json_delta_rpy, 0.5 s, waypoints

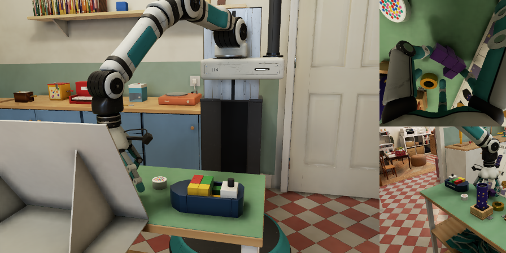R 697 -257 51, 0 0 -100, 63 -78 0, 83, tips 0 -44 145, 111 -37 129, 28 40 148, -32 44 147, -57 -18 147. Camera 1391 91 379, -95 -19 -24, -19 98 -2

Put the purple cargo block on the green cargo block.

{"arm": {"position": {"x": -0.6, "y": 11.2, "z": 32.2}, "rotation": {"roll": 0.0, "pitch": 0.1, "yaw": 8.3}, "grip": 0.44, "thumb": {"thumb_x": 0.0, "thumb_y": 6.2, "thumb_z": -1.4}, "index": {"index_x": 0.8, "index_y": -0.3, "index_z": 0.2}, "middle": {"middle_x": -3.6, "middle_y": -7.5, "middle_z": -0.8}, "ring": {"ring_x": 0.2, "ring_y": -0.1, "ring_z": 0.0}, "little": {"little_x": 0.0, "little_y": -0.1, "little_z": -0.3}}}
